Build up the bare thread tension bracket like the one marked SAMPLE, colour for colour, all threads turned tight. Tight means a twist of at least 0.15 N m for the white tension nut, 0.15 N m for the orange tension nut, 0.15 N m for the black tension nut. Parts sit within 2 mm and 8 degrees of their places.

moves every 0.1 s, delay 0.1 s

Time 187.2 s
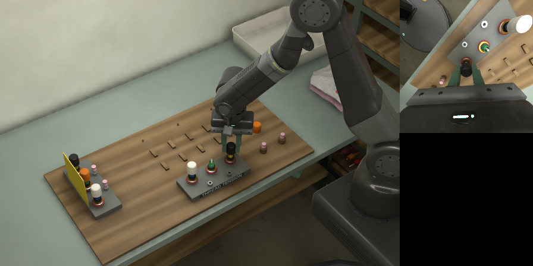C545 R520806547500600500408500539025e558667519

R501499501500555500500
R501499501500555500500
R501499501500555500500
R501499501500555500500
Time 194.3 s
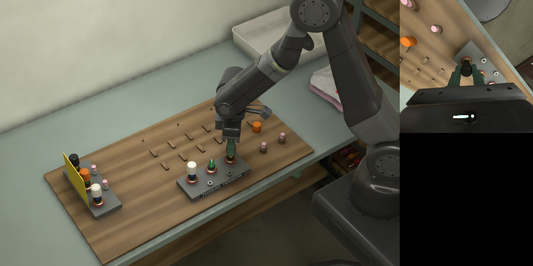C545 R520806547500600500470500405026e558667520

R500499500500556500500
R500499500500555500500
R501499500500555499500
R501499500500555499500
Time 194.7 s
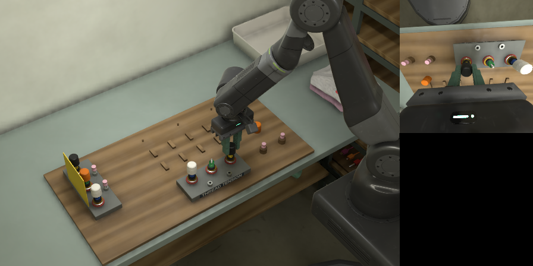C545 R520806547500600500405500469026e558667520

R501499501500555500500
R501499501500555500500
R501499500500555500500
R501499500500554500500
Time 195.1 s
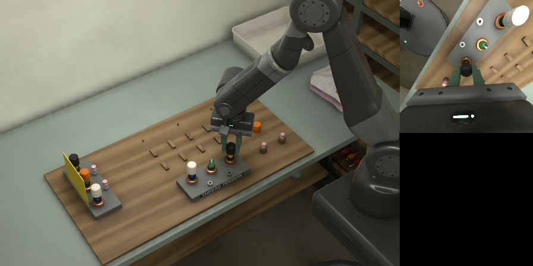C545 R520806547500600500413500549026e558667519

R501499500500553500500
R501499500500553500500
R501499500500553500500
R501499500500549500500
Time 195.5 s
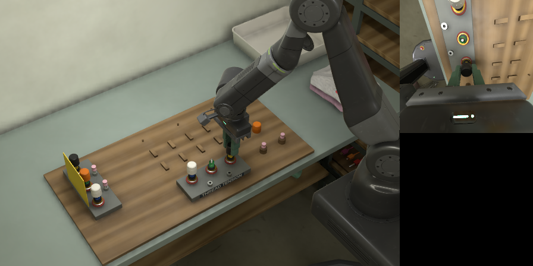C545 R520806547500600500474500596026e558668519

R501499500500531500500
R501499500500512500500
hold
hold
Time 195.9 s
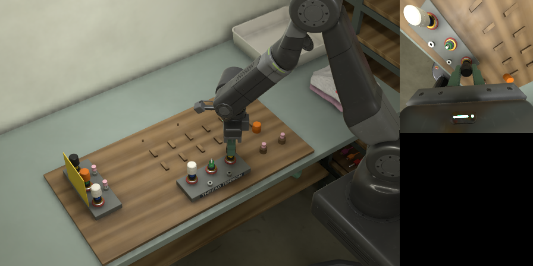C545 R520806547500600500500500600026e558668519

R501499500500501500510
R501499500500501500509
hold
hold
hold
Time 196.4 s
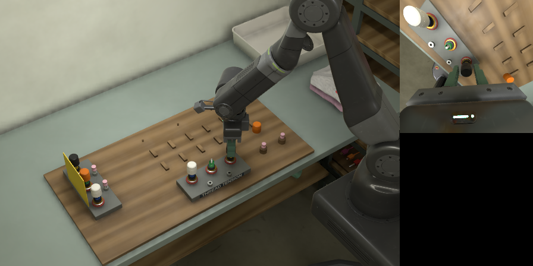C545 R520806547500600500501500600035e558668519

hold
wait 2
R501488500
R502476501500499500500
R505472505500489501500
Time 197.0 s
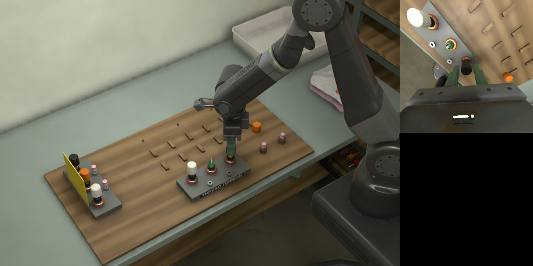C545 R520801547500600500501500600035e562665518

R507477511500479500504
R510488518500473500500
R513499522500471500500
R515506523500470500500
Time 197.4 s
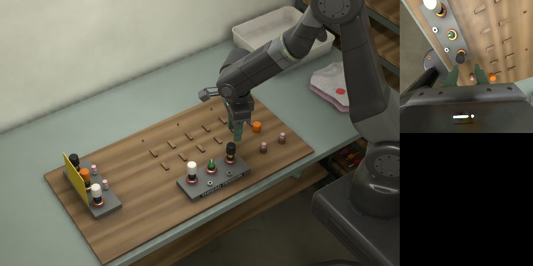C545 R524795556500600500459500591039e568662521

R514509523500470500500
R514509523500470500500
R514509522500470500500
R514509522500470500500
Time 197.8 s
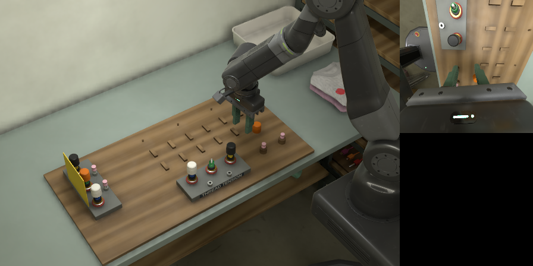C545 R530799565500600500426500568039e567664527

R514510522500470500500
R513509522501470500500
R513509522501470500500
R514509522500470500500
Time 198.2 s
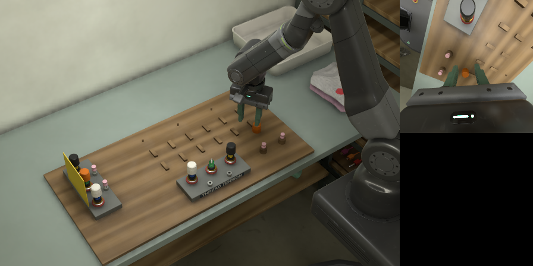C545 R536804576500600500403500523039e566667535

R514510521500471500500
R512510518500474500500
R509509514501480500500
R506510510501489500500
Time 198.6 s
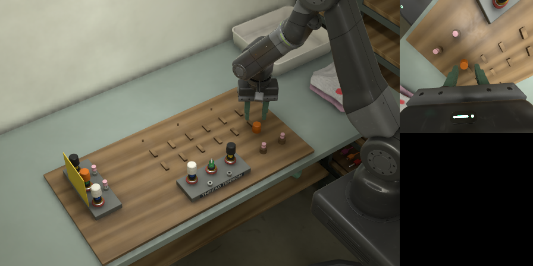C545 R540809583500600500401500488039e565670542

R504511505
R502508502500499500500
R502504500
hold
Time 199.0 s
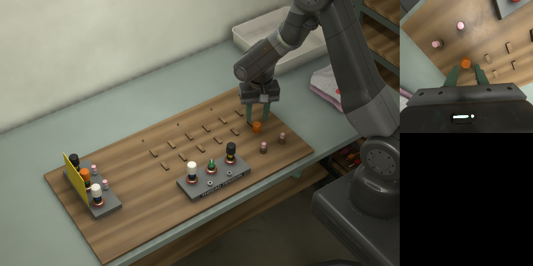C545 R541812584500600500401500486039e563673545

hold
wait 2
R500499499
hold
R500500499
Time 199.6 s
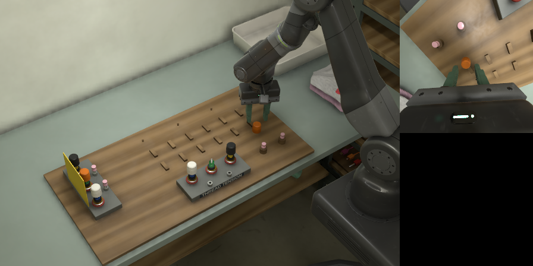C545 R541812584500600500401500487039e563673545

R501500499
hold
R501499499
R501501499
R501508499
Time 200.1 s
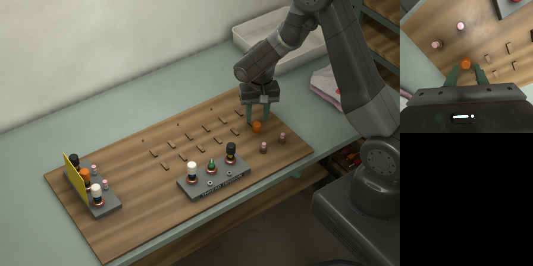C545 R541812584500600500401500487039e563673545

R502515499
R502517499
R501514499
R501510499
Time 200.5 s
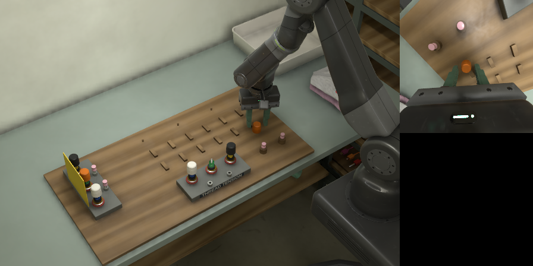C545 R541818584500600500401500487039e559677548

R501505499
R501502500
hold
hold
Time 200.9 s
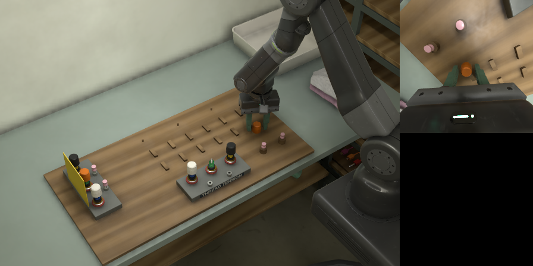C545 R541821584500600500401500487039e558678549

R501499499500500500483
hold
hold
hold
hold
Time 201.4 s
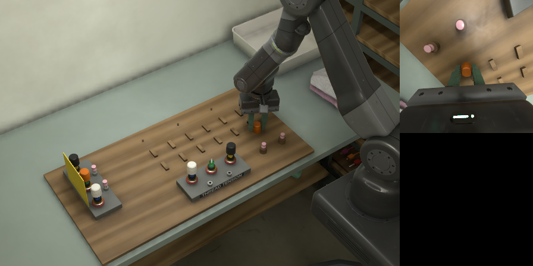C545 R541821584500600500401500487026e558678549

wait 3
R500487499500497500500
R498474497500492500500
R493463489500486500500
R487459481500482500500
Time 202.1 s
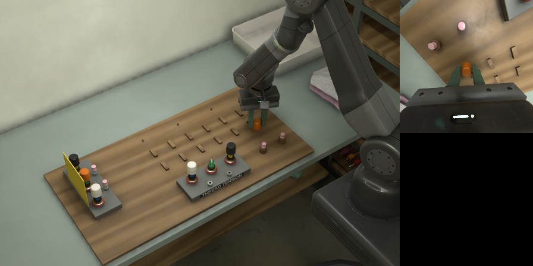C545 R540813583500600500402500478026e563672543

R480462473500481500500
R475471466500481500500
R471480462500481500500
R470485460500481500500
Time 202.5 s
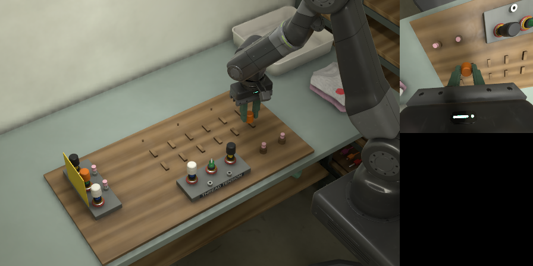C545 R529798568500600501414501448026e567665529

R470489460499481500500
R470493459499481501500
R469496459499481501500
R470499460500481500500
